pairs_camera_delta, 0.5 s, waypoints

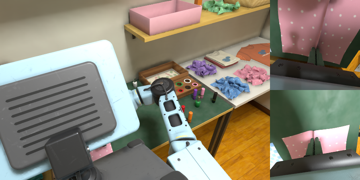R -159 269 879, 6 78 63, 44 54 -72, 3. L -324 327 825, 7 78 63, 45 54 -71, 2. Base. Camera 762, -7 -78 -63

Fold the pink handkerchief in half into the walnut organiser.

R: position x=+0 y=+0 z=+1 rotation rx=+0.1 ry=-0.2 rz=-0.2 grip=+4 | L: position x=+0 y=+0 z=+1 rotation rx=+0.2 ry=+0.1 rz=+0.3 grip=+5 | base forward=+0 left=-1 turn_left=+0.0
